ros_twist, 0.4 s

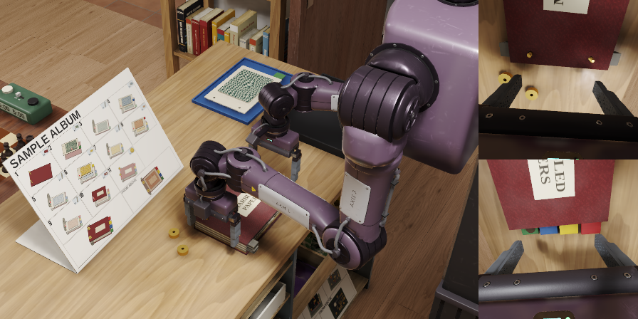R 431 -77 60, 0 0 -100, 100 -1 0, 110. L 432 184 62, 0 0 -100, -100 0 0, 110. Base. Camera -226 1040 1204, 43 -63 -65, -83 -56 0

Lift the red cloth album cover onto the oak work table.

right_twist: {linear: {x: -0.001, y: 0.009, z: -0.018}, angular: {x: 0.00, y: 0.00, z: 0.00}}
right_gripper: {position: 0.110}
left_twist: {linear: {x: -0.001, y: -0.008, z: -0.019}, angular: {x: 0.00, y: 0.00, z: 0.00}}
left_gripper: {position: 0.110}
cmd_vel: {linear: {x: 0.000, y: 0.000}, angular: {z: 0.000}}
